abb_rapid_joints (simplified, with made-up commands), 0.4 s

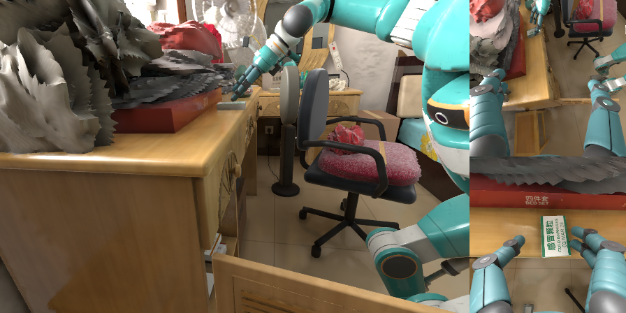R joints 142 88 -106 135 -125 68 -7, 559 -227 839, 69 -4 -72, 5 -99 10, 73, tips 0 -46 146, 12 44 146, -12 44 146. L joints 84 71 2 102 -62 98 -138, 488 196 1006, 8 -76 -65, -94 16 -30, 126, tips 0 75 145, 12 -74 147, -12 -74 147. Torso joints 275. Camera 449 442 904, 17 -91 -37, -98 -17 -4
T_ROB_R: MoveAbsJ [142.5,87.7,-106.0,135.1,-125.4,68.2,-7.0], v10, fine, tool0;
T_ROB_R: g_MoveTo 72.7;
T_ROB_R: Set_thumb [0.0,-45.6,145.8];
T_ROB_R: Set_index [11.5,44.3,146.5];
T_ROB_R: Set_middle [-11.5,44.1,146.4];
T_ROB_L: MoveAbsJ [83.9,70.5,2.0,102.4,-61.8,97.5,-138.0], v10, fine, tool0;
T_ROB_L: g_MoveTo 126.1;
T_ROB_L: Set_thumb [0.0,75.2,145.4];
T_ROB_L: Set_index [11.5,-74.1,146.5];
T_ROB_L: Set_middle [-11.5,-74.1,146.5];
Set_torso [275.5];

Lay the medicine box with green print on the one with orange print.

T_ROB_R: MoveAbsJ [138.7,89.6,-106.9,132.6,-132.0,62.8,-9.2], v80, fine, tool0;
T_ROB_R: g_MoveTo 73.3;
T_ROB_R: Set_thumb [0.0,-45.9,145.8];
T_ROB_R: Set_index [11.5,44.6,146.5];
T_ROB_R: Set_middle [-11.5,44.5,146.4];
